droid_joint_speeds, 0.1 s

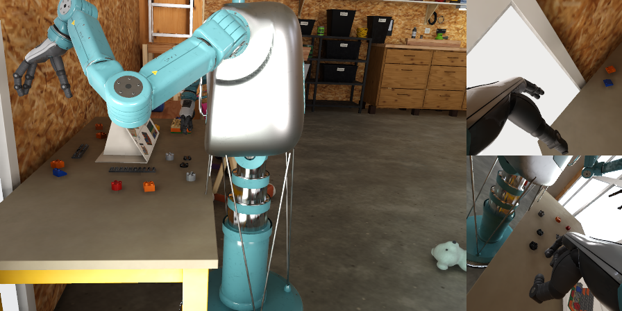R joints 19 76 -47 117 97 -48 -70, 297 -277 797, 0 0 -100, 0 100 0, 26, tips 16 19 106, 16 76 108, 6 43 74. L joints 48 50 -17 119 47 -101 36, 501 328 1041, 0 0 -100, -100 -8 0, 96, tips 15 12 123, 21 -106 124, 4 -106 125. Torso joints 302. Base. Camera -130 1251 1223, 14 -94 -31, -98 -17 5

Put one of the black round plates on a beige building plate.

[0.35, -0.78, -0.25, 0.04, -0.49, -0.78, 0.09, 0.73, 0.000, 0.000, 0.000, 0.000, 0.000, 0.000, 0.000, 0.000, 0.000, 0.00, 0.00, 0.00, -0.01, 0.00, 0.00, 0.00, 0.00, 0.000, 0.000, 0.000, 0.000, 0.000, 0.000, 0.000, 0.000, 0.000, 0.000, 0.000, 0.000, 0.00]
